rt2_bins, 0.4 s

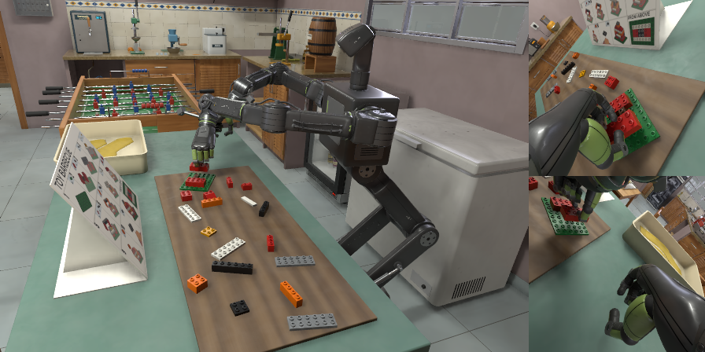R 487 -226 87, 0 0 -100, 94 34 0, 13, tips 17 27 107, 17 67 108, 6 43 74, -10 40 67, -22 39 60. L 582 1 61, 0 0 -100, -29 -96 0, 8, tips 18 -31 107, 18 -62 108, 6 -45 63, -10 -43 56, -22 -42 51. Base. Camera 606 1221 581, -19 -89 -42, -98 19 4

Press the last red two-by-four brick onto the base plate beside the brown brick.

0 128 128 128 128 128 128 222 128 128 128 128 128 128 128 128 128 128 128 128 128 128 128 128 128 112 128 128 124 255 128 127 128 128 128 128 128 128 128 128 128 128 128 128 128 128 128 128
